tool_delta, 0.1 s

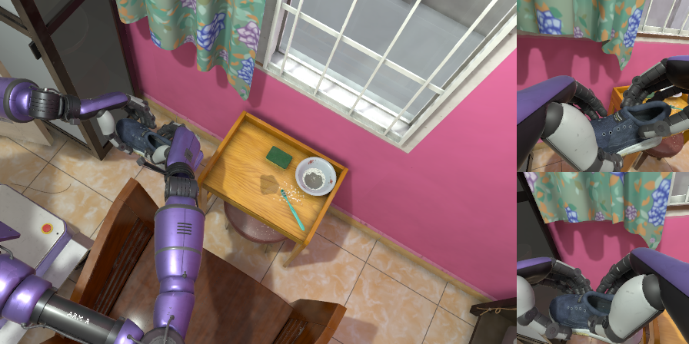R -180 1547 695, -57 74 36, 53 0 85, 54, tips 27 43 217, 36 121 219, 6 125 219, -21 128 213, -49 121 191. L -250 1587 738, 56 75 -36, -55 0 -84, 98, tips 27 -19 218, 37 -142 219, 7 -145 219, -22 -146 213, -48 -146 191. Camera 2303, 10 93 36, 99 -11 0

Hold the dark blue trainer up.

R501500499500500500485t500525494i500487497m501491498r499498499l500500500 L500500502501500499499t500501500i500501500m500501500r499500500l500500500
